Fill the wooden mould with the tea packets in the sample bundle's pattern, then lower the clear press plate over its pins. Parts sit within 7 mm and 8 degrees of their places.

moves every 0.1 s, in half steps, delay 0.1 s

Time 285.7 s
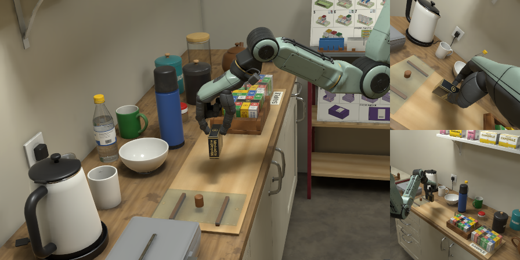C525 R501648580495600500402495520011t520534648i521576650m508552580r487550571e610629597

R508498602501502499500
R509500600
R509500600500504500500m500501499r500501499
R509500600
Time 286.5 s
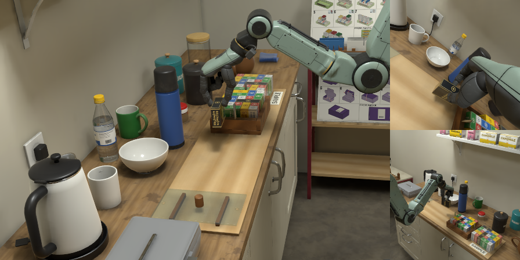C525 R505647624496600500403496523011t520535648i521576650m508554576r486552568e614631612

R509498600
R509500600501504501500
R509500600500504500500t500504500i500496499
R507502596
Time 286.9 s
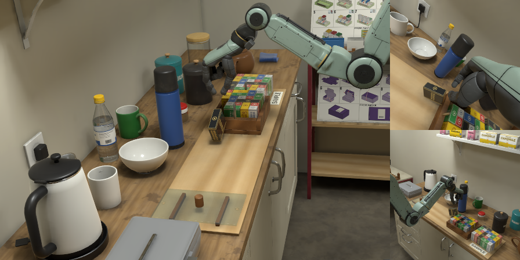C525 R507647647496600501403496526003t520540647i522571649m508554576r486552568e613630620

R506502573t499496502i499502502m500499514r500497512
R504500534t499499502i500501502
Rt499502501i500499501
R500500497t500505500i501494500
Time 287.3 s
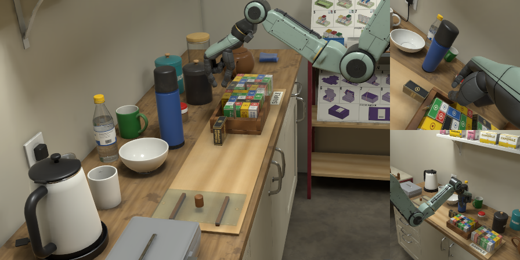C525 R508647663496600500404496526004t520539649i521571650m508552587r487548577e611628626

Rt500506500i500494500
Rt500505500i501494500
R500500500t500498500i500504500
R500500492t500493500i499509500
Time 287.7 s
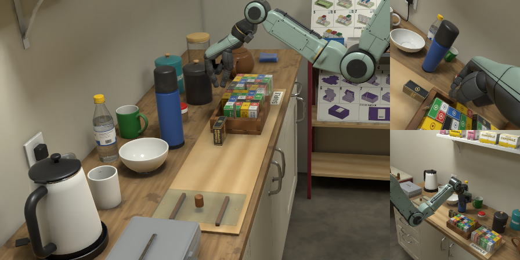C525 R508647662496600501404496526000t519546649i522565651m508553590r487549580e611628626

R499502483t500489500i498512500
R497504473t500489500i498512500
R495506463t500489500i499511500
R495510455500502500500
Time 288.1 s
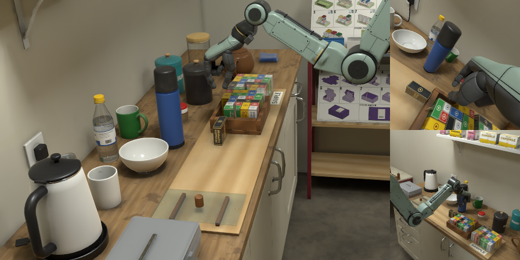C525 R508648659496600501404496526010t519536649i521577651m508553590r487549580e612629624

R496518451
R496526448500502500500
R496532451
R495538458500502500500
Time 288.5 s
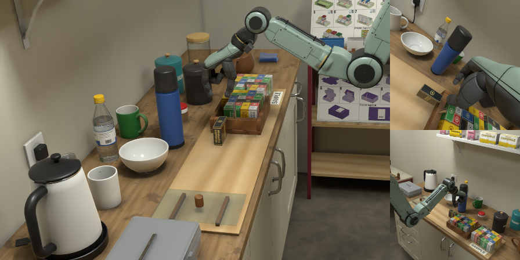C525 R507651648496600501404496528021t519529649i520584651m508553590r487549580e614630620

R497542468
R498540479500502500500
R499534489
R501526496
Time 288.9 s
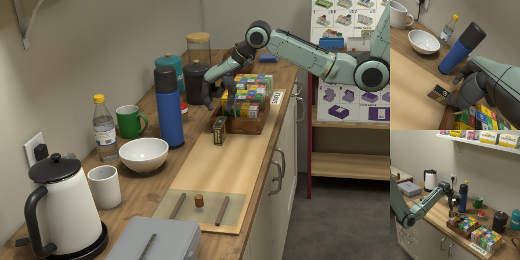C525 R506660641497600501404496529021t519529649i520584651m508553590r487549580e617632616

R500514500
R500506500
R500502500
hold
